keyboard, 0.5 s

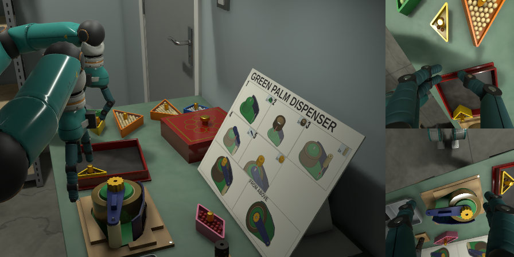R -236 464 788, 0 100 0, -8 0 100, 126, tips 0 -75 146, 12 74 147, -12 74 147. L -290 505 1190, -7 100 -1, 99 7 -12, 30, tips 0 24 146, 12 -23 147, -12 -23 147. Base. Camera 603, 0 42 91, 100 1 0

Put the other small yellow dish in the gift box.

L> a12 f10 w85 i1 e4
